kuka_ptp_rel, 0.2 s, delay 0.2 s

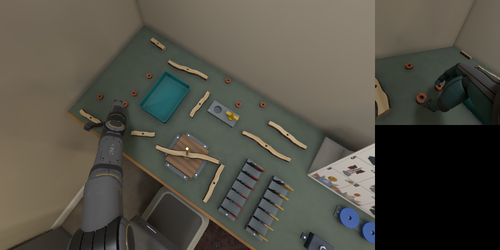R joints -43 56 11 79 -61 3 90, 425 511 57, -18 39 -90, 91 42 0, 24, tips 12 14 105, 13 64 106, 5 36 62. Torso joints 572. Base. Camera 417 146 729, 19 13 -97, 57 -82 0

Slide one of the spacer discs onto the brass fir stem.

PTP_REL {A1 -2.24, A2 2.24, A3 -2.60, A4 -1.63, A5 0.97, A6 -0.89, A7 1.61}
GRIP(23.7)
